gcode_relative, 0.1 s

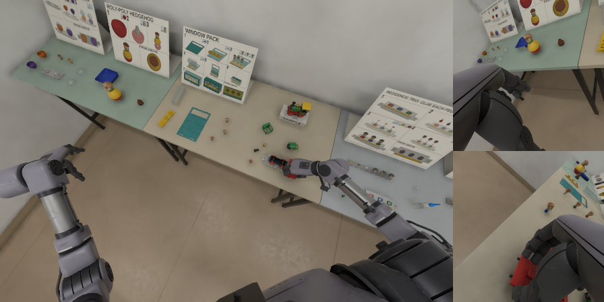R 284 -398 27, 0 0 -100, 64 77 0, 40, tips 14 18 124, 23 72 125, 5 72 125, -11 40 60, -27 38 54. L 593 425 250, 0 0 -100, -100 0 0, 96, tips 15 12 123, 26 -105 124, 5 -106 125, -16 -106 122, -40 -102 103. Base. Camera 212 -20 882, 34 -13 -93, -36 -93 0

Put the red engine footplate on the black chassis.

T1 G91 G1 X5.5 Y2.6 Z12.5 A0.0 B0.0 C-4.8 S24.5
T1 M100 (ring) 0.0 0.5 -1.6
T1 M100 (little) 0.0 0.5 -1.4
